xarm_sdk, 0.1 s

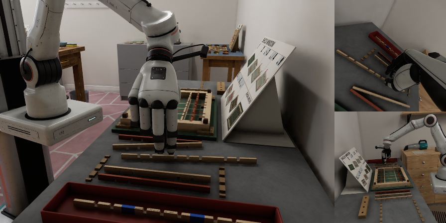R 676 -157 36, 1 -2 -100, 40 -92 2, 11, tips 21 50 177, 33 83 178, 9 83 178, -15 57 93, -30 56 84. Camera 929 -645 314, -43 84 -34, 89 46 0
arm.set_servo_cartesian([676.2, -157.1, 35.6, 178.7, -0.3, 23.5])
arm.set_gripper_position(70)
arm.move_thumb(21.4, 50.0, 176.7)
arm.move_index(33.4, 82.6, 178.2)
arm.move_middle(8.6, 82.5, 177.7)
arm.move_ring(-14.5, 57.2, 93.5)
arm.move_little(-30.2, 55.8, 84.0)

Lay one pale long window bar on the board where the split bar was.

arm.set_servo_cartesian([676.1, -156.3, 29.7, 179.2, -0.1, 23.5])
arm.set_gripper_position(72)
arm.move_thumb(21.5, 50.1, 176.7)
arm.move_index(33.5, 81.7, 178.2)
arm.move_middle(9.1, 82.4, 177.9)
arm.move_ring(-14.6, 57.3, 93.4)
arm.move_little(-30.3, 56.5, 83.3)
